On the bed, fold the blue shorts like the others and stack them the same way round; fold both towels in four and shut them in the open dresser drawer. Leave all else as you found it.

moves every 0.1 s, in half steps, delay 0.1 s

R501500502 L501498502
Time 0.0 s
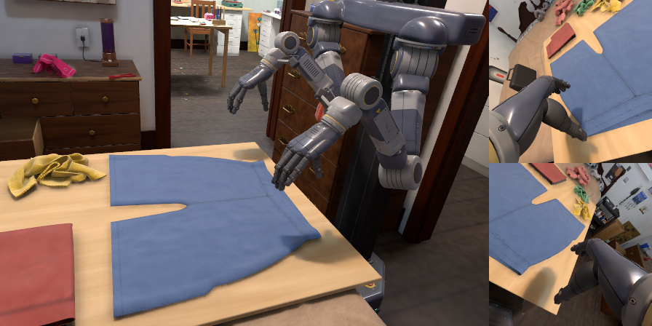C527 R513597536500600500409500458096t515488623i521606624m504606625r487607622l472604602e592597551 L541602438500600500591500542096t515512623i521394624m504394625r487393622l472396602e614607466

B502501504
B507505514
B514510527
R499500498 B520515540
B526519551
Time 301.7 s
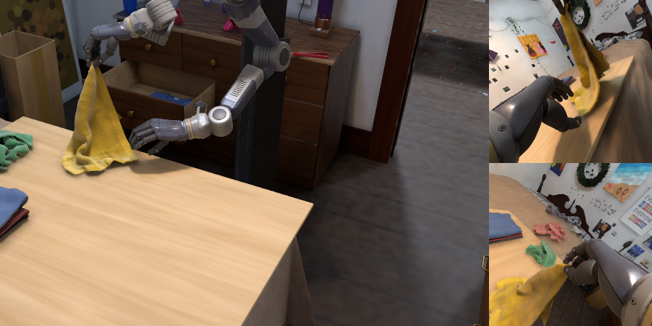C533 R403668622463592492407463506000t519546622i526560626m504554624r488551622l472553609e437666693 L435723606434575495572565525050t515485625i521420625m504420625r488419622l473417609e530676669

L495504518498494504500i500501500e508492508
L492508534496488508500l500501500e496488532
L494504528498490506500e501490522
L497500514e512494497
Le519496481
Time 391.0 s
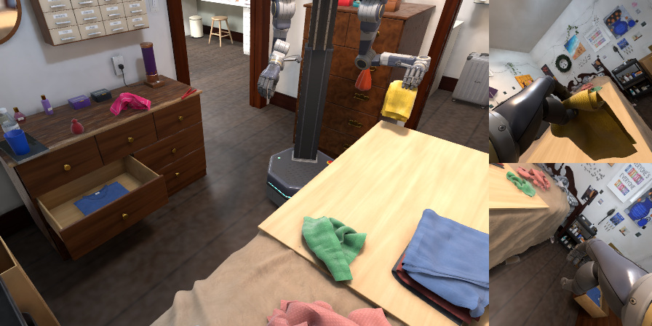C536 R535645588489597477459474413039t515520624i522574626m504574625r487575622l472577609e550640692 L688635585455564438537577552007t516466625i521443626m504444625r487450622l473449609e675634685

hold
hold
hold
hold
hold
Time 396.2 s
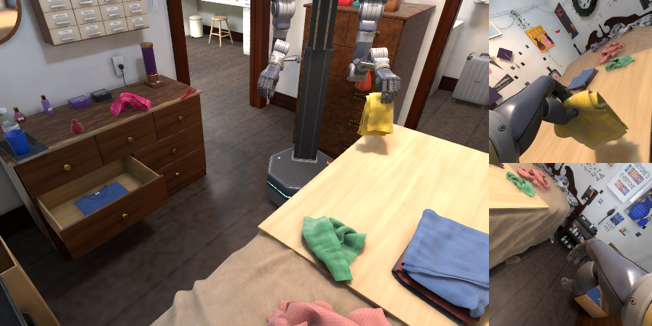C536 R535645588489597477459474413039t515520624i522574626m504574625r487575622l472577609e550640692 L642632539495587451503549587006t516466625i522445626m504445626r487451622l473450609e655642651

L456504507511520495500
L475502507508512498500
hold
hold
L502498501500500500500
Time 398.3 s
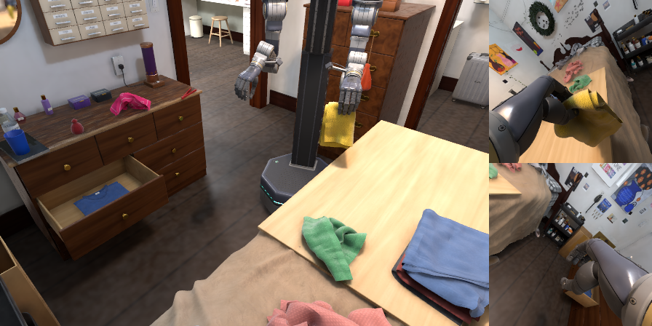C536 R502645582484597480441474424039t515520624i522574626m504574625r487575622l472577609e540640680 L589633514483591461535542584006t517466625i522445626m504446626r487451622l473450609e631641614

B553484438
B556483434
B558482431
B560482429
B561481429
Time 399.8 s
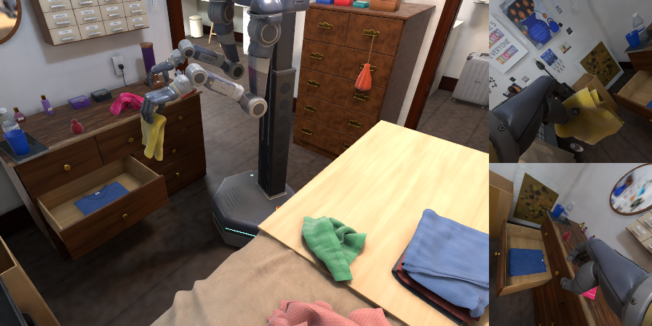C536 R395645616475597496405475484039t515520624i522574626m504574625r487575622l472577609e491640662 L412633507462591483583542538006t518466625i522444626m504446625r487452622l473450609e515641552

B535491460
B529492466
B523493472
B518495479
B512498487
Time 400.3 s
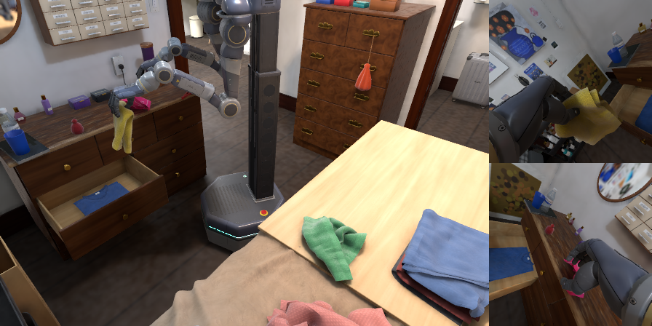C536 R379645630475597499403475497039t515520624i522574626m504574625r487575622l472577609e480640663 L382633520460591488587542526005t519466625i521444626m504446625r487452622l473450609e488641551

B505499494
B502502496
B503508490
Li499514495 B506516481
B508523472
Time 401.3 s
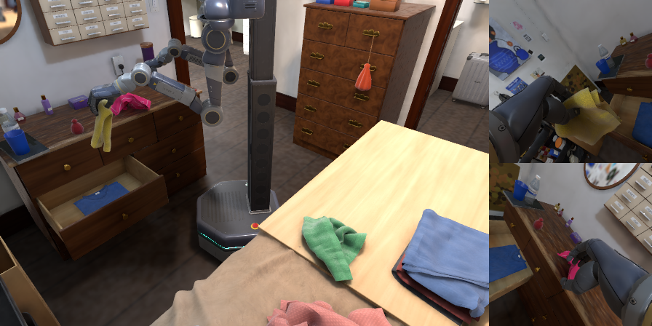C536 R381645631475597505405474519039t515520624i522574626m504574625r487575622l472577609e486640640 L359633522458591497591542506005t519466625i522445626m504446625r487452622l473451609e467641529

B523556431
B524559427
B526561424
B527563422
B528564421
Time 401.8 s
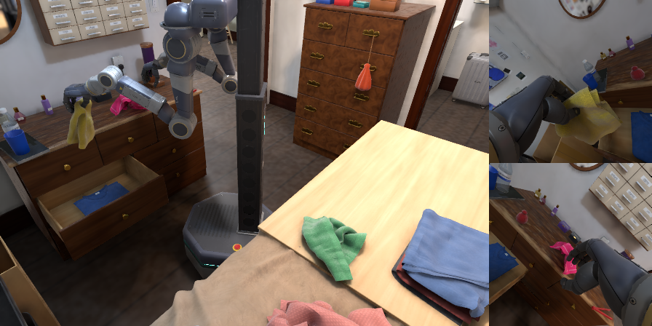C536 R386645627477597512414474545039t515520624i522574626m504574625r487575622l472577609e488640607 L334633530459591509589542480005t520466625i522445626m504446625r487452622l473451609e439641506

B528564421
B527563422
B526561424
B525559426
B523556430
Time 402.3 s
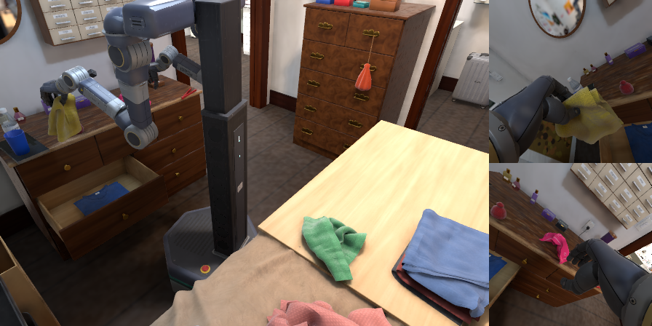C536 R388645622482597518432474568039t515520624i522574626m504574625r487575622l472577609e481640573 L310633544464591521579542455005t520466625i522445626m504446625r487452622l473451609e404641491

B521552436
B520548442
B517543448
B514537454
B512530462
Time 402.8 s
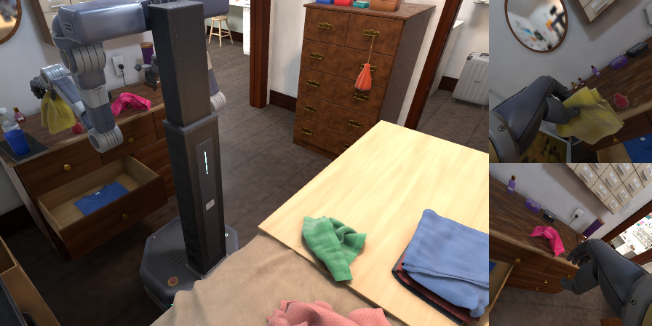C536 R389645619487597522448475581039t515520624i522574626m504574625r487575622l472577609e469640550 L296633559470591528567542439005t520466625i522445626m504446625r487452622l473451609e377641487

B509524471
B506517480
B503509489
hold
hold
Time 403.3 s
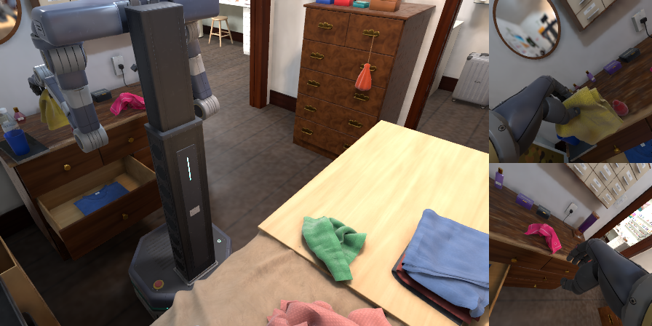C536 R389645617488597523454474585039t515520624i522574626m504574625r487575622l472577609e465640544 L292633565471591530563542435005t520466625i522445626m504446625r487452622l473451609e368641487

hold
hold
hold
hold
hold
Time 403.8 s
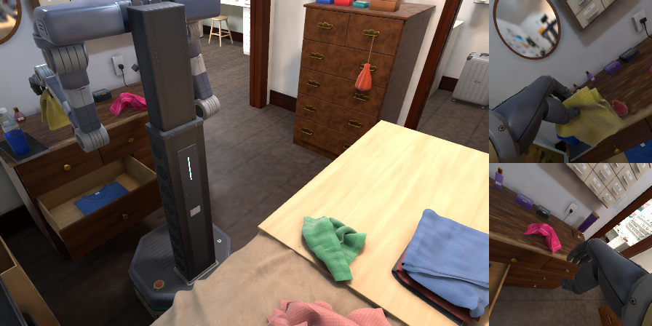C536 R390645618488597522454475585039t515520624i522574626m504574625r487575622l472577609e465640544 L293633565471591530563542435005t520466625i522445626m504446625r487452622l473451609e368641487

hold
hold
hold
hold
hold
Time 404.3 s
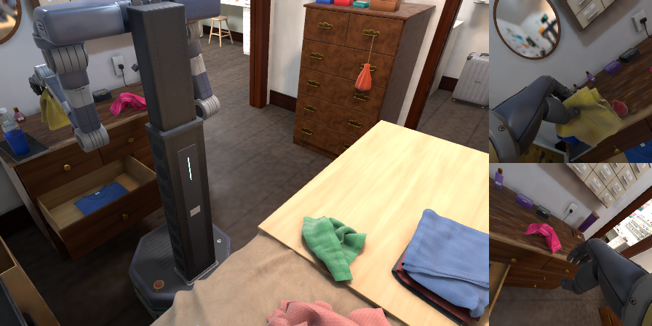C536 R390645618488597522454475585039t515520624i522574626m504574625r487575622l472577609e465640544 L293633565471591530563542435005t520466625i522445626m504446625r487452622l473451609e368641487

hold
hold
hold
hold
hold
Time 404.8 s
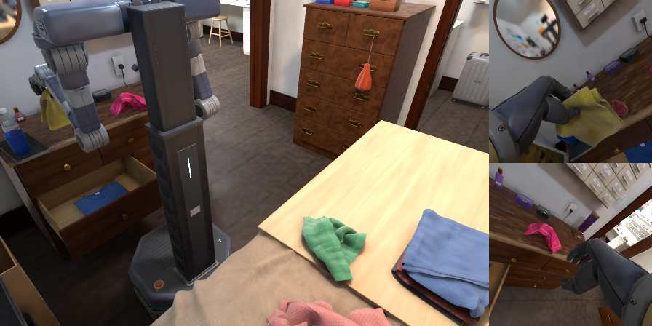C536 R390645618488597522454475585039t515520624i522574626m504574625r487575622l472577609e465640544 L293633565471591530563542435005t520466625i522445626m504446625r487452622l473451609e368641487

hold
hold
hold
hold
L517506479500498500500
L535514458501496502500
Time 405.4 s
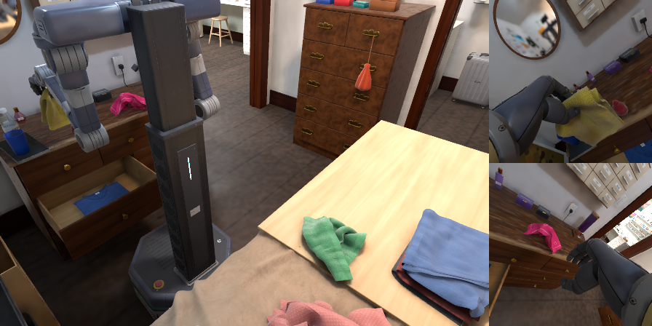C536 R390645618488597522454475585039t515520624i522574626m504574625r487575622l472577609e465640544 L294634563471591530564542435005t520466625i522445626m504446625r487452622l473451609e370642485

L542524446503496503500
L539538444503496503500
L525556454503496503500
L512570466
L504580474502498501500
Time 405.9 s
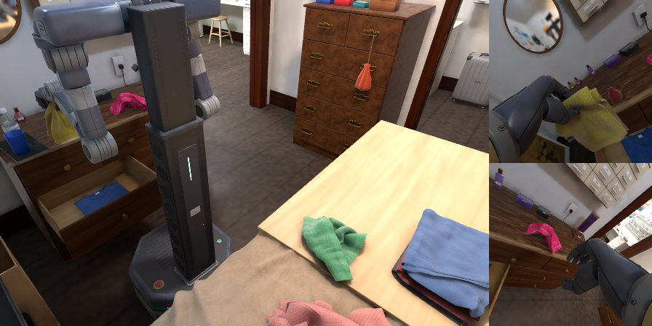C536 R390645618488597522454474585039t515520624i522574626m504574625r487575622l472577609e465640544 L302646551467589531565545438005t520466625i522444626m504446625r487452622l473451609e385640465

L501584479
L500578484501498502500
L499564488501498504500
L500536494
hold
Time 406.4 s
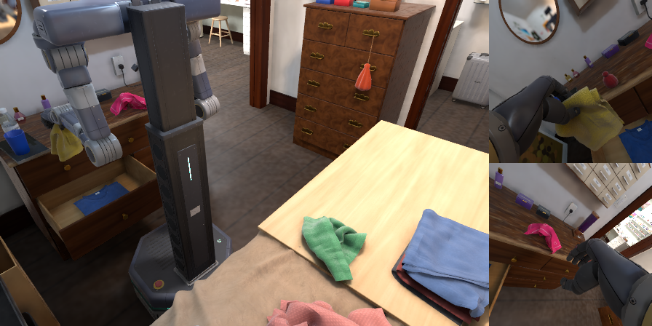C536 R390645618488597522454475585039t515520624i522574626m504574625r487575622l472577609e465640544 L301664547465588532565547440005t520466625i522444626m504446625r487452622l473451609e390638459

hold
hold
hold
hold
hold
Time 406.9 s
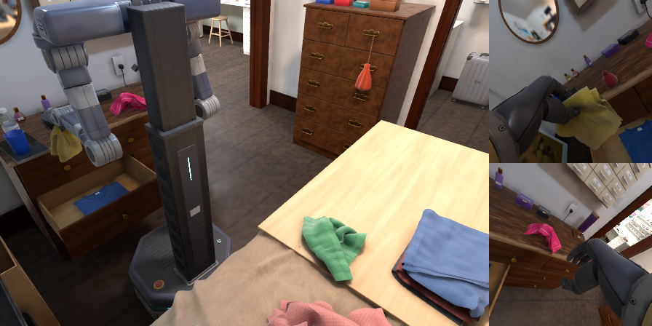C536 R390645618488597522454475585039t515520624i522574626m504574625r487575622l472577609e465640544 L301665547465588532565547440005t520466625i522444626m504446625r487452622l473451609e390638459

L499498498
hold
hold
L502498499
hold
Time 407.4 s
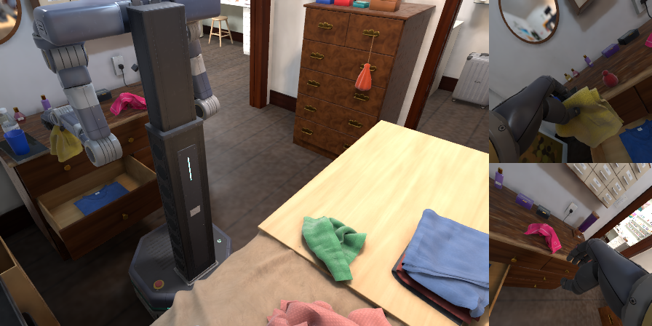C536 R390645618488597522454475585039t515520624i522574626m504574625r487575622l472577609e465640544 L301665547465588532565547440005t520466625i522444626m504446625r487452622l473451609e390638459

hold
R501502498 L502500499
R501506498e500508500 L501506498e499508498
R502514499e498518501 L501514498e499516498
R502520499e498524501 L502522499e499524498
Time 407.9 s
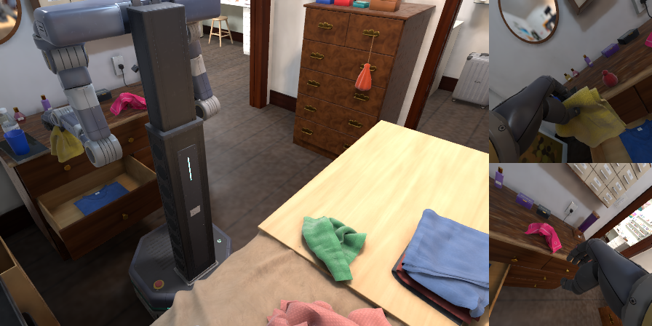C536 R390647618488597522454475585039t515520624i522574626m504574625r487575622l472577609e465642544 L301666547465588532565547440005t520466625i522444626m504446625r487452622l473451609e390639459

R502528499e498530501 L502528499e500530500
R501536498e500538500 L501534498e500538500
R501542498e502542499 L501542498e500542500
R501546498e504540499 L502548499e500542500
R502550499e506538498 L502550499e500540500
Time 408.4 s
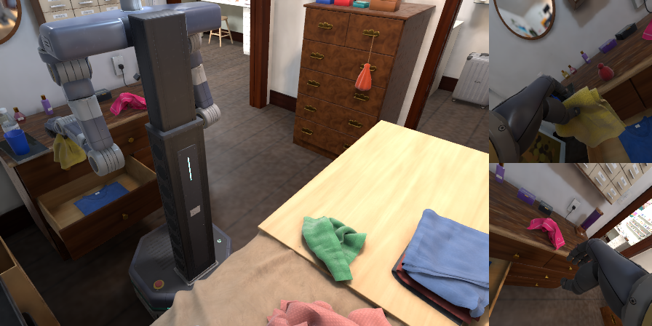C536 R390658618488597522454475585039t515520624i522574626m504574625r487575622l472577609e465652544 L301678547465588532565547440005t520466625i522444626m504446625r487452622l473451609e390650459

R502544499e504538499 L501544498e500540500
R501538498e500540500 L501538498e500540500
R501538498e498540501 L501536498e500540500
R502538499e500540500 L502536499e500540500
R502540499e500540500 L502538499e500540500
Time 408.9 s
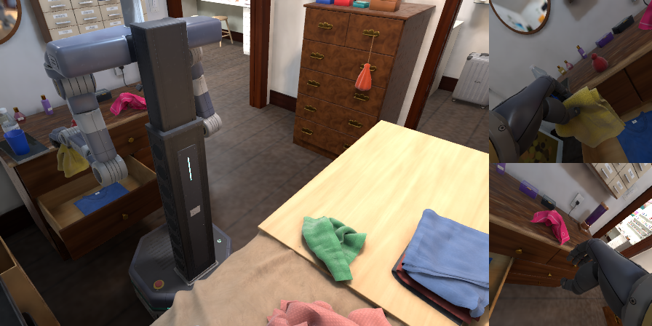C536 R390670618488597522454474585039t515520624i522574626m504574625r487575622l472577609e466663544 L301689547465588532565547440005t520466625i522444626m504446625r487452622l473451609e390661459

R501538498e498540501 L502538499e500540500
R501540498e500540500 L502540499e500540500
R502538499e500540500 L501538498e500540500
R502536499e498540501 L499536498e500540500
R499538498e500540500 L499538498e500540500
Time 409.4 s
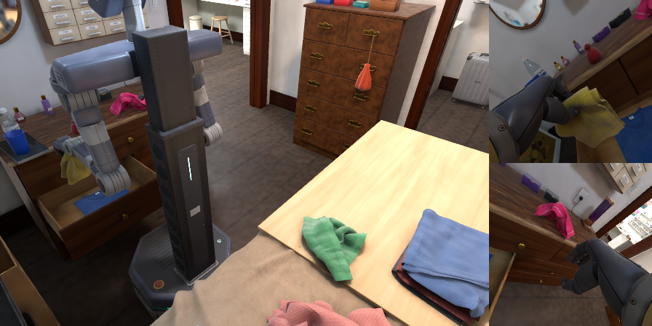C536 R390680618488597522454475585039t515520624i522574626m504574625r487575622l472577609e466672544 L301700547465588532565547440005t520466625i522444626m504446625r487452622l473451609e390670459

R499540498e500540500 L502538499e500540500
R501538498e500540500 L502538499e500540500
R502536499e498540501 L502536499e500540500
R502540499e500540500 L502540499e500540500
R502540499e500540500 L502538499e500540500
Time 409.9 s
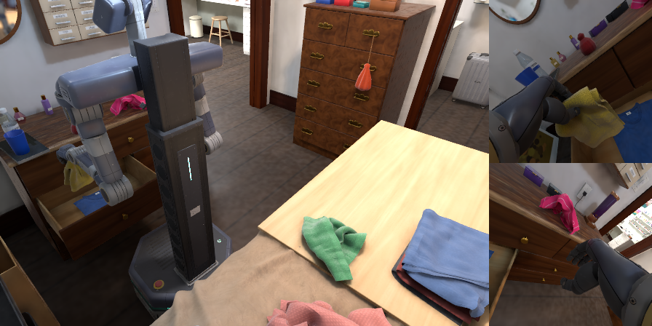C536 R390693618488597522454474585039t515520624i522574626m504574625r487575622l472577609e466685544 L301712547465588532565547440005t520466625i522444626m504446625r487452622l473451609e390683459

R501536498e500540500 L501536498e500540500
R501538498e500540500 L501538498e500540500
R501540498e500540500 L499542498e500540500
R502538499e500540500 L500538500e498540501
R502538499e500540500 L502536499e498540501
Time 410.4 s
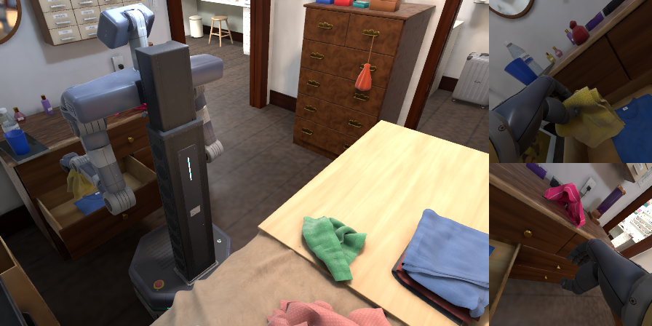C536 R390704618488597522454475585039t515520624i522574626m504574625r487575622l472577609e466696544 L301723547465588532565547440005t520466625i522444626m504446625r487452622l473451609e390694459

R500538500e498540501 L502536499e500540500
R502538499e498540501 L502538499e500540500
R501538498e500540500 L502538499e500540500
R501538498e500540500 L502538499e500540500
R502540499e500540500 L499540498e500540500
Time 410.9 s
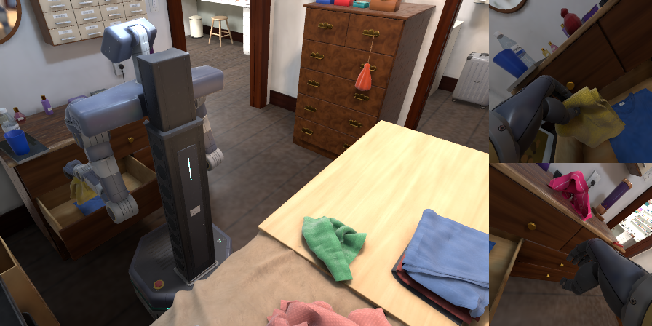C536 R390715618488597522454475585039t515520624i522574626m504574625r487575622l472577609e466707544 L301734547465588532565547440005t520466625i522444626m504446625r487452622l473451609e390705459

R502540499e500540500 L499538498e500540500
R500538500e498540501 L502536499e500540500
R499536498e499540502 L502536499e500540500
R501532498e497542503 L501532498e500540500
R502524499e492540502 L501524498e498538501
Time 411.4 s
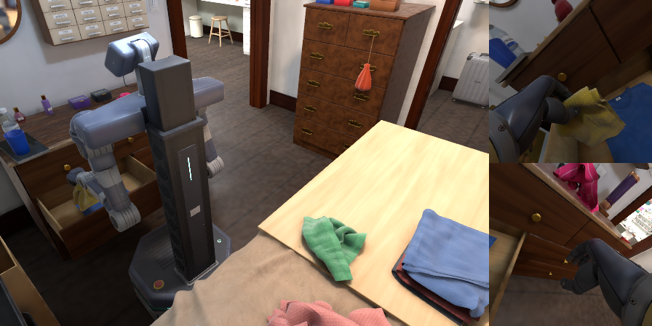C536 R390725618488597522454475585039t515520624i522574626m504574625r487575622l472577609e465719544 L301744547465588532565547440005t520466625i522444626m504446625r487452622l473451609e390717459

R500516500e494528502 L502518499e498526501
R499510498e498512501 L500510500e498512501
hold
hold
hold
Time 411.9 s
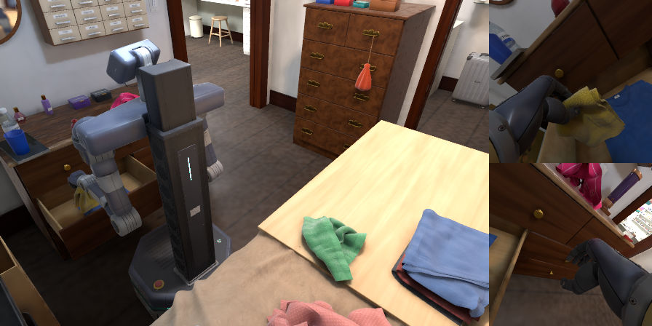C536 R390728618488597522454474585039t515520624i522574626m504574625r487575622l472577609e464723544 L301747547465588532565547440005t520466625i522444626m504446625r487452622l473451609e389720459

hold
R502500499
hold
hold
hold
hold
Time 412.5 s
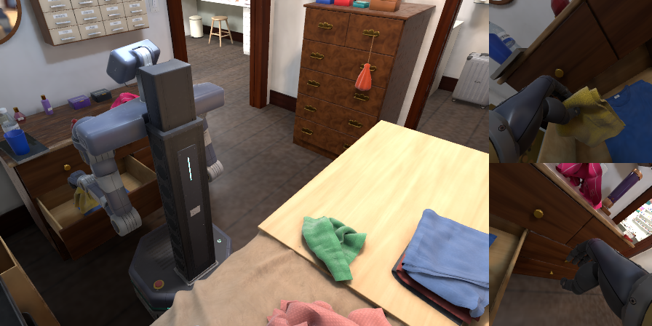C536 R390728618488597522454475585039t515520624i522574626m504574625r487575622l472577609e465722544 L301747547465588532565547440005t520466625i522444626m504446625r487452622l473451609e389720459

hold
L498504507
L493508514502500499500
L488510518502500501500
L487512520
L485514522502500501500
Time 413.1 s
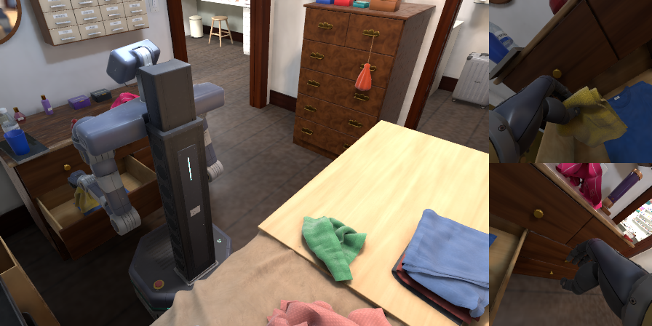C536 R390728618488597522454475585039t515520624i522574626m504574625r487575622l472577609e465722544 L299749550465588532564548440005t520466625i523444627m504446625r487452622l473451609e387721463

L483516523503500503500
L481520523503500503500
L480522526
L477524529502500501500
L472526528502500501500
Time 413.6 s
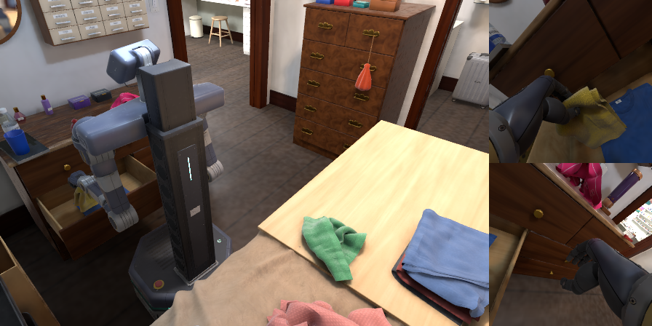C536 R390728618488597522454474585039t515520624i522574626m504574625r487575622l472577609e465722544 L294754557463587534564550441005t520466625i523444627m504446625r487452622l473451609e383723468

L468528529
L467530531
L470534528501500502500
L478536520500500500500
L492538508494500493500
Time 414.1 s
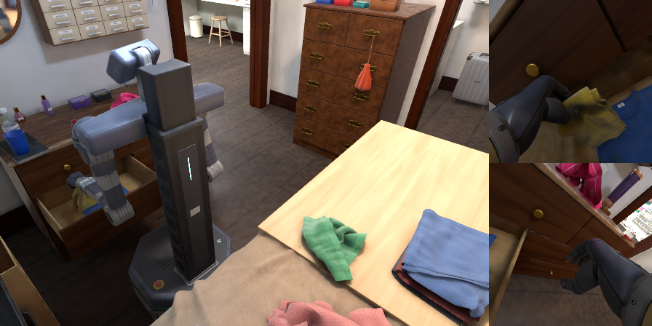C536 R390728618488597522454475585039t515520624i522574626m504574625r487575622l472577609e465722544 L285764566463586535563551442005t520465625i523444627m504446625r487452622l473451609e374724479

L503538497489500488500
L512538489486500485500
L515538486486500485500
L517536485486500485500
L519536485486500485500
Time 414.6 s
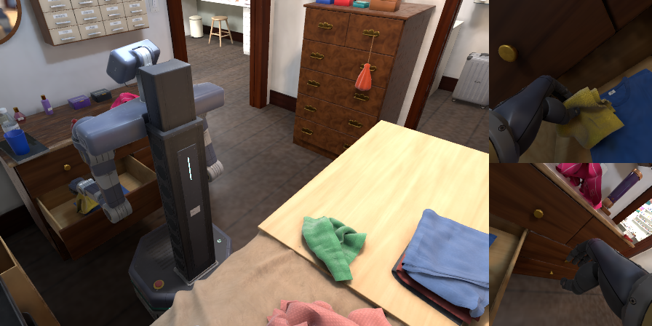C536 R390728618488597522454474585039t515520624i522574626m504574625r487575622l472577609e465722544 L287775564473593525569536437005t520466625i523444626m504447625r487452622l473451609e373724481

L518534483486500485500
L520532480485500483500
L522528480485500483500
L522528480486500485500
L522526482486502487500
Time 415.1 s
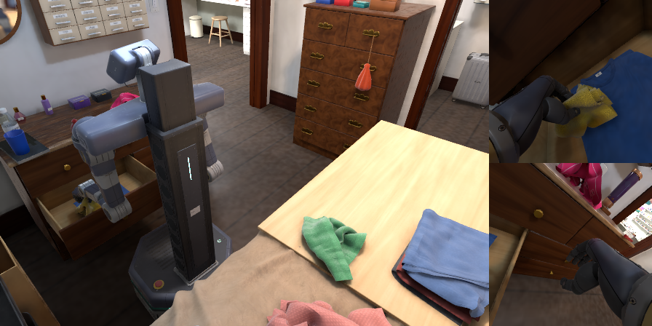C536 R390728618488597522454475585039t515520624i522574626m504574625r487575622l472577609e465722544 L293784558488599512573517434005t520466625i523445626m504447625r487452622l473451609e372724481

L520526482488502487500
L520524482488500487500
L518522483488500487500
L517520485488500487500
L516520483489500488500
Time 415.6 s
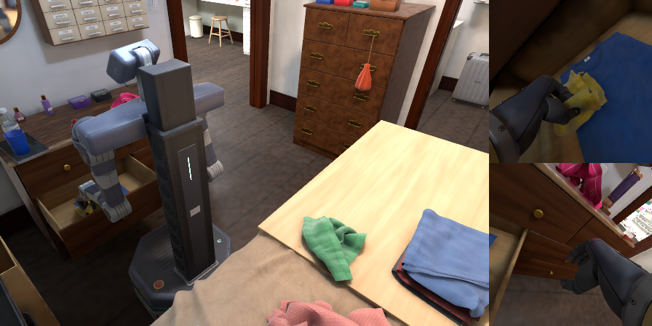C536 R390728618488597522454474585039t515520624i522574626m504574625r487575622l472577609e465722544 L299792553501600500573500432005t520466625i523445626m504447625r487452622l473451609e372724482

L517518485491500490500
L515516486491500490500
L513514486492500492500
L513514486492500492500
L513514488494500491500
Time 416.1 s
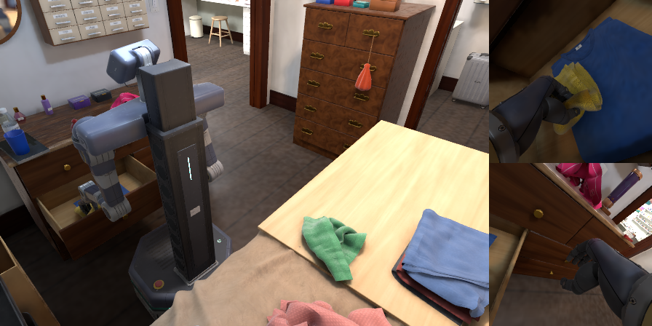C536 R390728618488597522454474585039t515520624i522574626m504574625r487575622l472577609e465722544 L303796549509599492573488433005t520466625i523445626m504447625r487452622l473451609e371724483

L512512491494500493500
L508510492
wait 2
L503504497
hold
L503504495498500499500t498479493i498511496m500504499r500499500l499498500
L505504495497500497500t496488497i498505498m500500499r500495500l499495500
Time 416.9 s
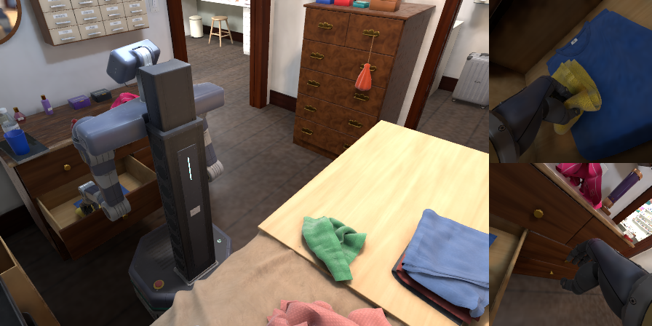C536 R390728618488597522454475585039t515520624i522574626m504574625r487575622l472577609e465722544 L305798548513599489572483433005t519467625i522445626m504447625r487452622l473451609e371724483

L507502494497500495500t496497499i499498499m500495501r501493499l499489501
L506502492495500495500t496496499m500496501r500492500l501494500
L506502492495500497500t496500499i500495499m500493501r500491500l500492500
L508502492495500497500t496497498i499499499m500496500r500495501l500496500
L510500489497500495500t497502498i499495499m500492500r500493500l500493500
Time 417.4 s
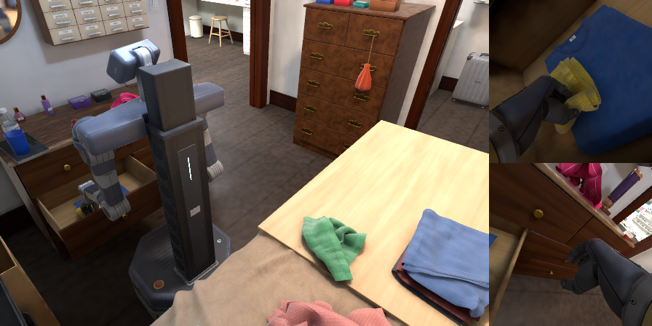C536 R390728618488597522454474585039t515520624i522574626m504574625r487575622l472577609e465722544 L306798547516598486572479434012t516468625i521440626m504442625r488443621l473442609e370724483

L510500489497500495500t498500498i499498499m500495500r500497500l500497500
L510500489495500495500t499505499i500495499m500492500r500494500l500494500
L512500489492500494500t500506499i500496499m500493500l500495500
L513500488492500492500t501507500i500494499m500492500r500494500l500494500
L515498486492500492500t502506501i500494500m500492500r500494500l500494500
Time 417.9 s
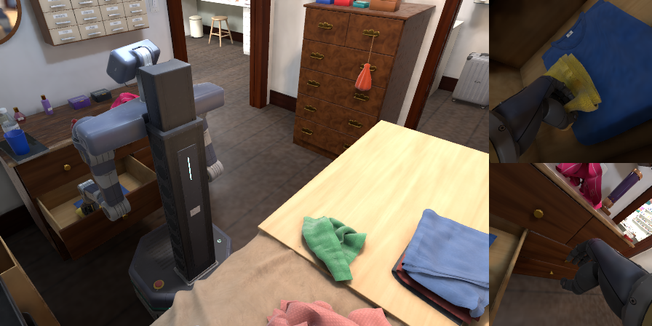C536 R390728618488597522454474585039t515520624i522574626m504574625r487575622l472577609e465722544 L309797544521596481571472435027t513473623i521431624m504430625r488434622l472432609e370724483

L517498485494500491500i500495500m500493500l500495500
L517498485494500491500t501504501i500496500m500494500r500495500l500495500
L516498483492500492500r500497500
L518498483492500492500t500498500i500496500m500495500r500499500l500499500
L518496483494500491500t500498500i500498501m500498500r500501500
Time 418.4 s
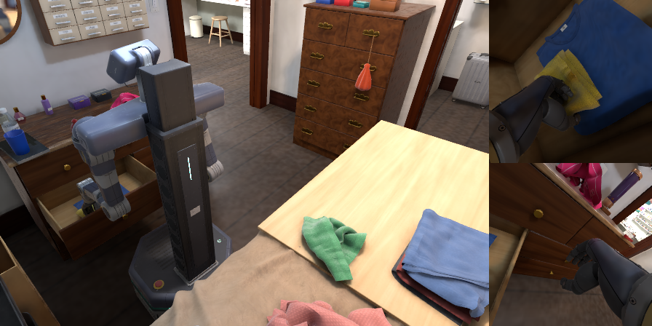C536 R390728618488597522454475585039t515520624i522574626m504574625r487575622l472577609e465722544 L313796540527593475569463437043t515479624i521422624m504421625r488426622l472424609e371724483

L517492485494500491500t500501500i500501501m500502501r500499500l500499500
L512490489494500493500t500505500i500504501m500505501r500497500l500497500
L507488494
L503480497i501503500m500503500l500498500
L502472499i501502500
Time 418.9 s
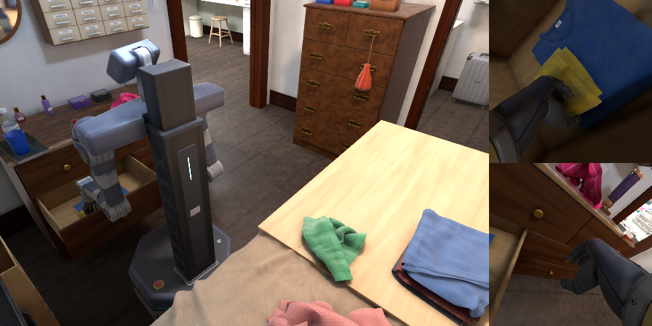C536 R390728618488597522454475585039t515520624i522574626m504574625r487575622l472577609e465722544 L316793537532590471566457439044t515482624i521423626m504423625r488423622l472422609e371724482

L500466500501500502500
L500462500503500503500
L498460501506500507500
L497460503509500510500i500499500
L493458506511500510500
